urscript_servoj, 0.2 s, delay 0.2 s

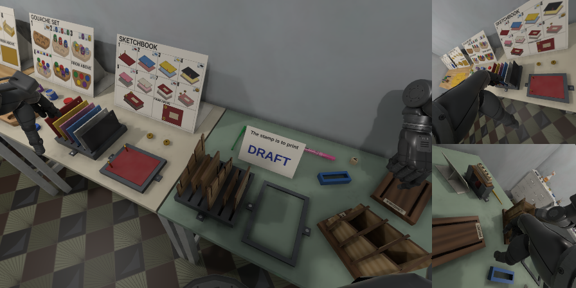R joints 53 77 -62 70 -86 116 8, 279 -577 127, 1 6 -100, -96 29 0, 31, tips 15 15 125, 16 79 126, 7 43 74, -10 41 66, -21 39 60. L joints 61 58 -42 113 57 -89 41, 486 291 283, 0 0 -100, -100 0 0, 96, tips 15 12 123, 21 -106 124, 4 -106 125, -13 -107 122, -28 -104 102. Torso joints 346. Base. Camera 72 -18 635, 63 -13 -76, -21 -98 0
servoj([0.9283, 1.3499, -1.0817, 1.2272, -1.4981, 2.0183, 0.1428]) # right
rq_move(173) # right
set_thumb([0.015, 0.015, 0.125]) # right
set_index([0.016, 0.079, 0.126]) # right
set_middle([0.007, 0.043, 0.074]) # right
set_ring([-0.010, 0.041, 0.066]) # right
set_little([-0.021, 0.039, 0.060]) # right
servoj([1.0586, 1.0123, -0.7303, 1.9758, 1.0028, -1.5532, 0.7200]) # left
rq_move(0) # left
set_thumb([0.015, 0.012, 0.123]) # left
set_index([0.021, -0.106, 0.124]) # left
set_middle([0.004, -0.106, 0.125]) # left
set_ring([-0.013, -0.107, 0.122]) # left
set_little([-0.028, -0.104, 0.102]) # left
set_torso([0.346])
set_base([0.000, 0.000, 0.0000])

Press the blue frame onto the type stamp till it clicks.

servoj([1.1390, 1.0821, -1.3574, 1.1806, -1.5181, 1.9498, 0.2582]) # right
servoj([1.0609, 1.0122, -0.7291, 1.9755, 1.0049, -1.5553, 0.7196]) # left
set_torso([0.345])
set_base([0.000, 0.000, 0.0003])
